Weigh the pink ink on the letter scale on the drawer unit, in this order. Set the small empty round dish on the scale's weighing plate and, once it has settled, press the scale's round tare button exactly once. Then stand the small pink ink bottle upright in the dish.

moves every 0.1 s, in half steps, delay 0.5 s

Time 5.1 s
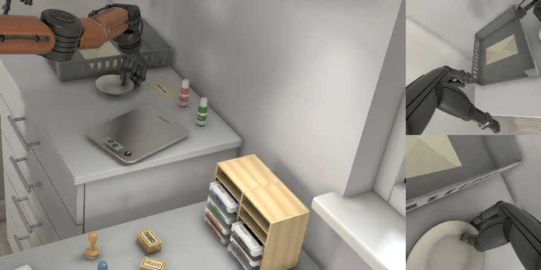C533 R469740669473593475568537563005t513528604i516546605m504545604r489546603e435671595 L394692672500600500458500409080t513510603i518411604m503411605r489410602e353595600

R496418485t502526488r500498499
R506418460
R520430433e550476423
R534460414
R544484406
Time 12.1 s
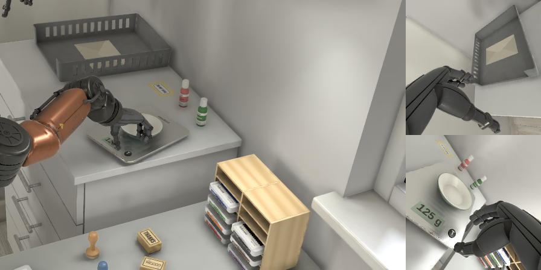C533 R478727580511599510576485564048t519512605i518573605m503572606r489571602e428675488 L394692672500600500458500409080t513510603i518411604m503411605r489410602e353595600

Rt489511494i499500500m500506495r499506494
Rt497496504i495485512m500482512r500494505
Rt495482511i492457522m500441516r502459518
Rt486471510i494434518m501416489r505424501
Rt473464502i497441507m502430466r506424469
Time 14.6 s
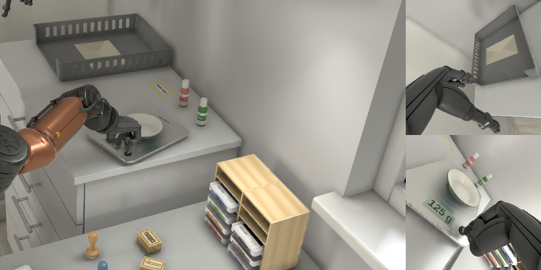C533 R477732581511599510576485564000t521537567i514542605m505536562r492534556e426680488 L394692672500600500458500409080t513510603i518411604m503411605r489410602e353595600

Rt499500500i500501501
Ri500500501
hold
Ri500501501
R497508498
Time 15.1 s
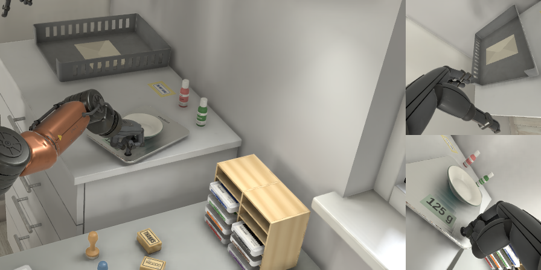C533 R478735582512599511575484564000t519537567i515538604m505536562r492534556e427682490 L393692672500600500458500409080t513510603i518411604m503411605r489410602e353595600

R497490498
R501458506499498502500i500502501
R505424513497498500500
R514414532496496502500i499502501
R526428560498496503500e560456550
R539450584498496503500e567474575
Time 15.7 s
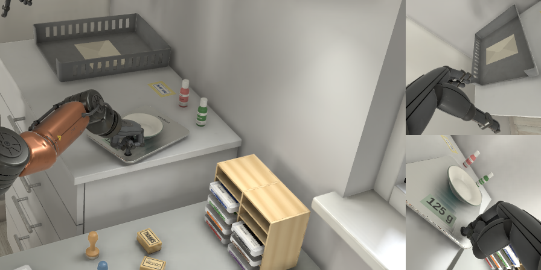C533 R478735582512599510575484564000t518537567i515539604m505536562r492534556e427681490 L394692672500600500458500409080t513510603i518411604m503411605r489410602e353595600

R544470597498494503500e567482592
R546482601498494503500e560488599
R546488601498496503500e550492602
R545492598496496502500i500501500e542492606
R545492598496494502500e534492608
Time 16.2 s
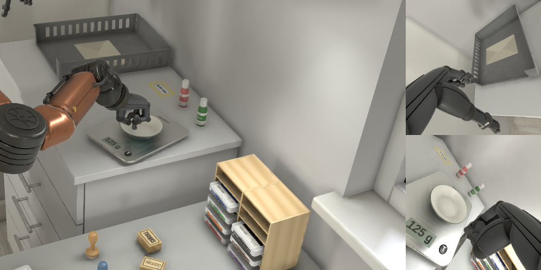C533 R482718591509599508574488566000t518537567i514540605m505536562r492534556e440669499 L394692672500600500458500409080t513510603i518411604m503411605r489410602e353595600

R544494600498494503500e524496611
R546498601499496502500i500501501e517496618
R545502598497496500500i500501500e507494618
R543504595499496502500e497496618
R536504580i500502501e489502605
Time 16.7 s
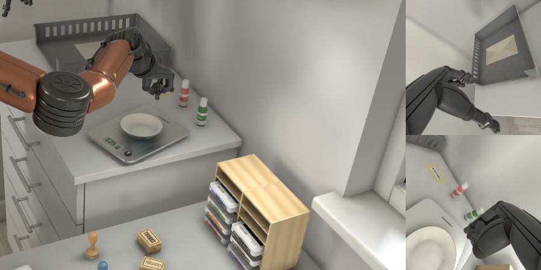C533 R494714617505600505571493570000t518537567i515539604m505536562r492534556e453666527 L394692672500600500458500409080t513510603i518411604m503411605r489410602e353595600

R528504557i500499500
R517502532i500499500
R506502512i499500500
Ri500501500
R501500498
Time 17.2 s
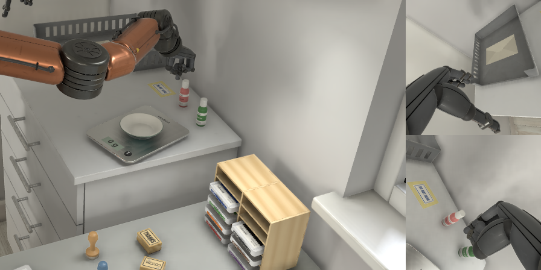C533 R506715644502600503568496574000t518537567i515539604m505536562r492534556e454665558 L394692672500600500458500409080t513510603i518411604m503411605r489410602e353595600

hold
hold
hold
hold
R501498498
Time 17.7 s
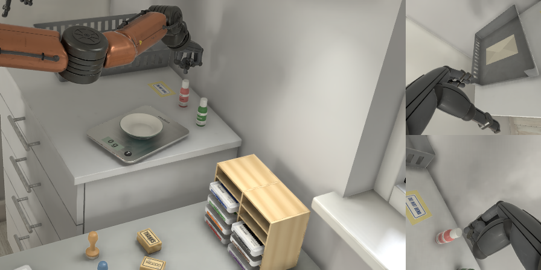C533 R509716650503600503568496574000t518537567i515539604m505536562r492534556e453665564 L394692672500600500458500409080t513510603i518411604m503411605r489410602e353595600

hold
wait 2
Rt500501502i499503501m500500501
Rt499499515i499515504m500501510r500499504
Rt497484532i500527504m499510527r499501520
Rt496464534i503541499m498535539r498523542
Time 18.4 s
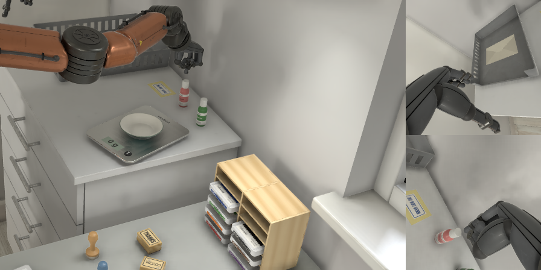C533 R510716650503600503568496573000t518537567i515540604m505536562r492534556e453665564 L394692672500600500458500409080t513510603i518411604m503411605r489410602e353595600

Rt496455522i503531498m499546533r498546542
Rt498467507i503521497m499539516r499554526
Rt499482499i502513497m500524503r500533508
Rt500493498m500512499r500516499
Rr500507498
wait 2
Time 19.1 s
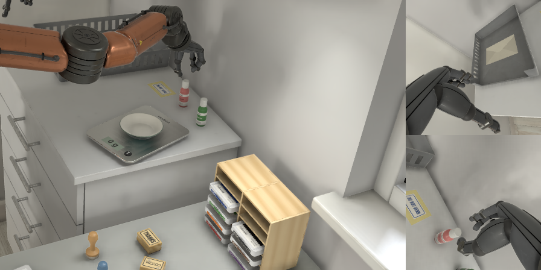C533 R510716650503600503568496573062t513501605i516579607m503572605r490561602e453665564 L394692672500600500458500409080t513510603i518411604m503411605r489410602e353595600

hold
R500514503t500515501i500489500m500489500r500489500
R500530507t500517501i500488500m500487500r500488500
R500546507t500515501i500488500m500487500r500488500
R500552507t500512500i500489500m500488500r500488500
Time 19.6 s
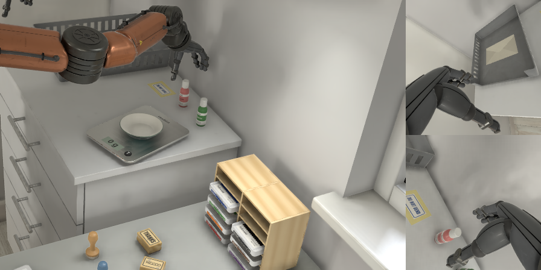C533 R510716650503600503568496573080t513490603i518588605m503589605r490589602e453665564 L394692672500600500458500409080t513510603i518411604m503411605r489410602e353595600

R499550504t500506500i500494500m500489500r500488500
R500540500498500499500t500506500i500495500m500495500r500495500
R498532499i500496500m500495500r500496500
R498524499t500507500i500496500m500499500
R500514500t500501500i500497500m500498500
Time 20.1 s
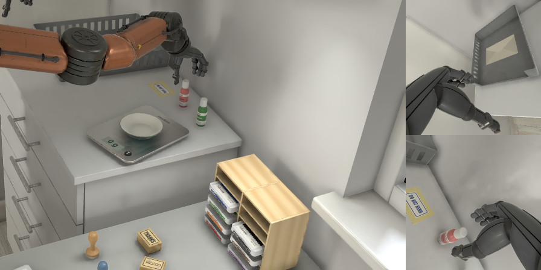C533 R510723651503600503568496573057t513505604i518575605m503576605r490577602e451669567 L394692672500600500458500409080t513510603i518411604m503411605r489410602e353595600

Rt500507499i500495500m500498500
Rt500498500i500499500m500499500
Ri500501500
Rt500503500i500495500m500495500r500495500
Rt500504500i500495500
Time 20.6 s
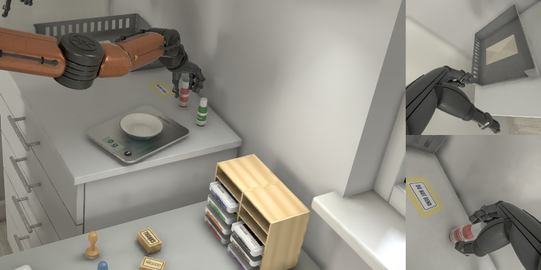C533 R510732651503600503568496573040t513514605i518566605m503567605r490567602e449672570 L394692672500600500458500409080t513510603i518411604m503411605r489410602e353595600

Rm500495500r500495500
Rt500504500i500495500m500495500r500495500
Ri500495500m500495500r500495500
Rt500504500i500495500m500495500r500495500
Rt500504500i500495500m500495500r500495500
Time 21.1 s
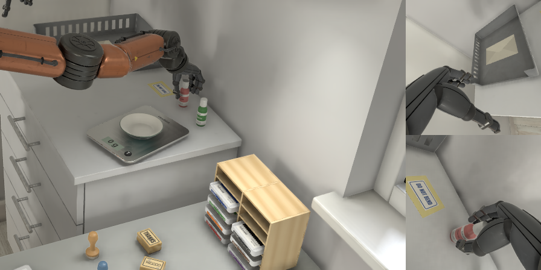C533 R510733651503600503568496573032t513517604i518561605m504562605r490563602e449672570 L394692672500600500458500409080t513510603i518411604m503411605r489410602e353595600

Rt500504500i500495500m500495500r500495500
Rt500499500i500499500m500495500r500495500
Rt500503499i500498499m500500499r500494500
Rt500509498i500495498m500500499
Rt501515496i500493498m500499499
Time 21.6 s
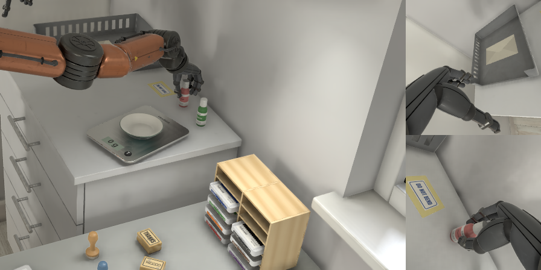C533 R510733651503600503568496573021t513521604i518555606m504555605r490556602e449672570 L394692672500600500458500409080t513510603i518411604m503411605r489410602e353595600

Rt501511498i500495499
Ri499494498m500497499r500499500
Rt501509498i499493498m500496499
Ri499492498
Rt501510497
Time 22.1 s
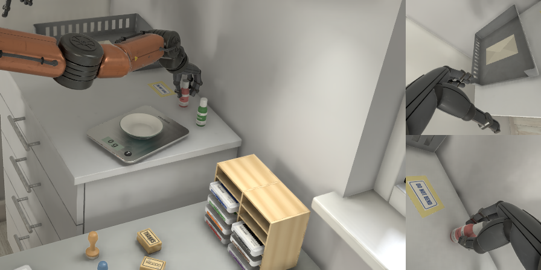C533 R510733651503600503568496573019t513522604i518553605m503554605r490549602e449672570 L394692672500600500458500409080t513510603i518411604m503411605r489410602e353595600

R498496499e500504497
R498480499t501511497e502500494
R498462499
R498438496
R492422487t501512497
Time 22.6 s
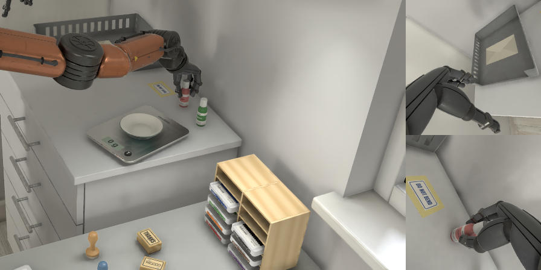C533 R510733651503600503568496573018t513523604i517554606m503554605r490548602e449672570 L394692672500600500458500409080t513510603i518411604m503411605r489410602e353595600

R478428462
R465448436e522482403
R458474418t501513496i500491497m500496498e514496390
R453492415e504500390
R449502412e497502394
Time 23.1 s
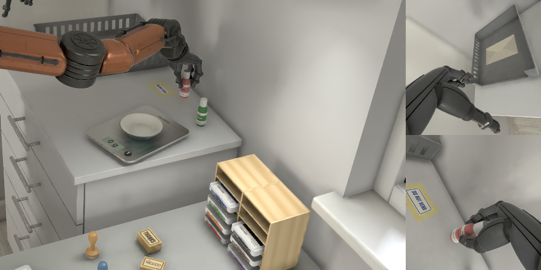C533 R509723651503600503568496573018t513523604i517554606m503554605r490548602e451669567 L394692672500600500458500409080t513510603i518411604m503411605r489410602e353595600

R449504412e490502397
R449504412e484502402
R451506414
R454516420
R462530433
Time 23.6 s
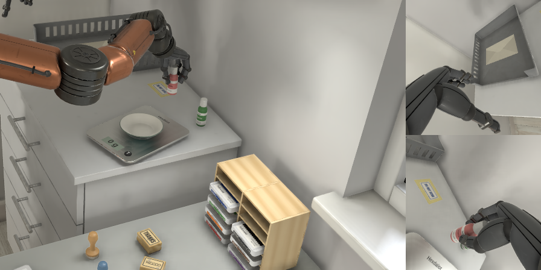C533 R498714630504600503568495573017t513523604i518553605m503554605r490548602e455665537 L394692672500600500458500409080t513510603i518411604m503411605r489410602e353595600

R476536458
R490536483e487526484
R498522496499500502500
R500508500
hold
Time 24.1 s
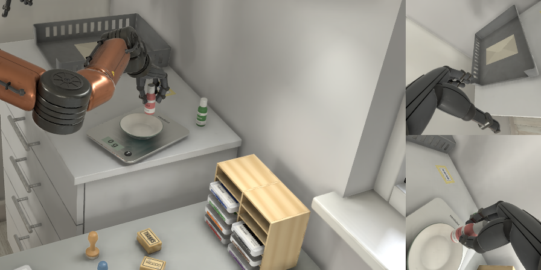C533 R486716610504600503568495573017t513523604i518553605m503554605r490548602e450665517 L394692672500600500458500409080t513510603i518411604m503411605r489410602e353595600

hold
R500508500
R500518500
R498520499
R498516499
R500508500
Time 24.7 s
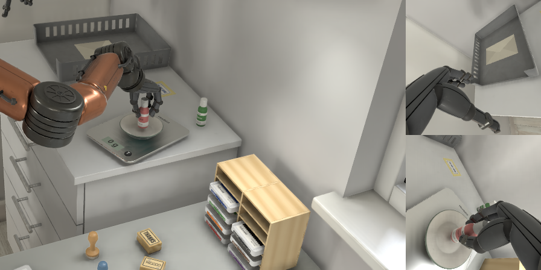C533 R484722606503600503568496573017t513523604i518553605m503554605r490548602e447669512 L394692672500600500458500409080t513510603i518411604m503411605r489410602e353595600

R500504500
hold
hold
Rt501507499i499496499m501498500
R500502500t500501500i500500501m500500501
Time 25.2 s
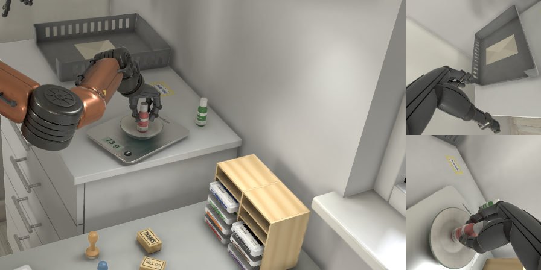C533 R484726606503600503568496573017t513523604i518553605m503554605r490548602e447671512 L394692672500600500458500409080t513510603i518411604m503411605r489410602e353595600

R500500500t500498500i500502500m500502500r500502500
R500498500t500496500i500504500m499504500r500505500
R500488500t500490500i500512499m500511499r500517500
R500472500t500486500i500516499m500514500r500520500
R498450499t500490500i500512500
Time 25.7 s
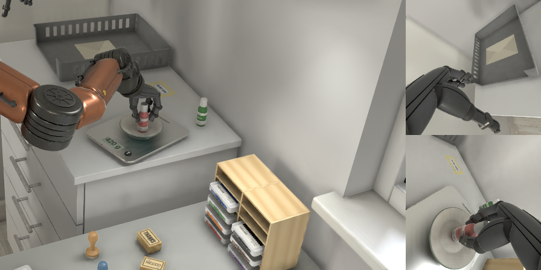C533 R484726606503600503568496573018t513523604i518553605m503554605r490548602e447671512 L394692672500600500458500409080t513510603i518411604m503411605r489410602e353595600

R497430500e506462495
R492416504e507458497
R484414508
R480428511
R481452509
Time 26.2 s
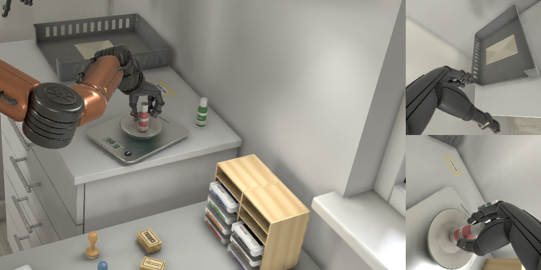C533 R484723606503600503568496573037t513514604i518564605m503564605r490562603e447669512 L394692672500600500458500409080t513510603i518411604m503411605r489410602e353595600

R488476504
hold
R500498500
hold
hold
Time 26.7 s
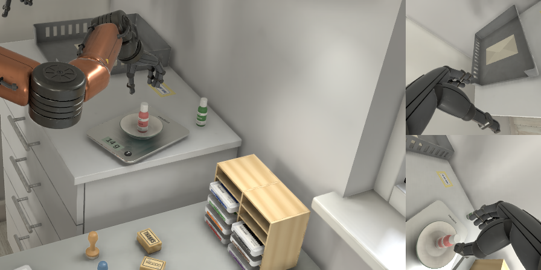C533 R481702608503600502568496573049t512509604i518570606m503569605r490570602e450656512 L394692672500600500458500409080t513510603i518411604m503411605r489410602e353595600

hold
hold
hold
hold
hold
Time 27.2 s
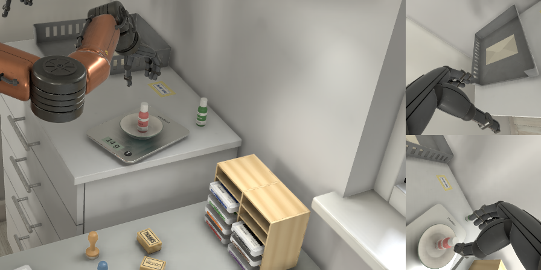C533 R480700608503600502568496573049t512508604i518570606m503569605r490570602e450655512 L394692672500600500458500409080t513510603i518411604m503411605r489410602e353595600

hold
hold
hold
hold
hold
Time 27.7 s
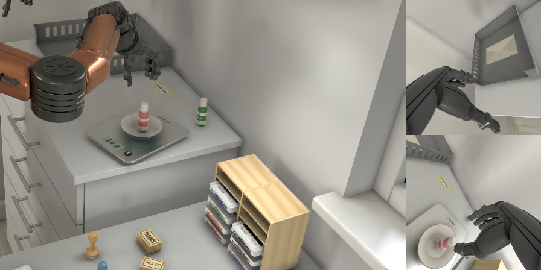C533 R480700608503600502568496573049t512508604i518570606m503569605r490570602e450655512 L394692672500600500458500409080t513510603i518411604m503411605r489410602e353595600

hold
hold
hold
hold
hold
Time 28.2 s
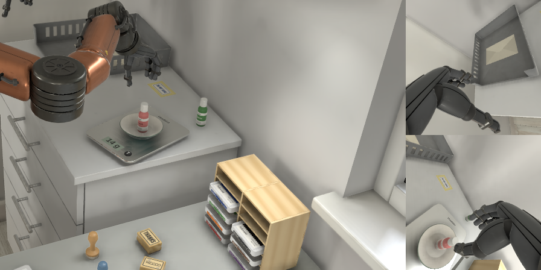C533 R480700608503600502568496573049t512508604i518570606m503569605r490570602e450655512 L394692672500600500458500409080t513510603i518411604m503411605r489410602e353595600

done
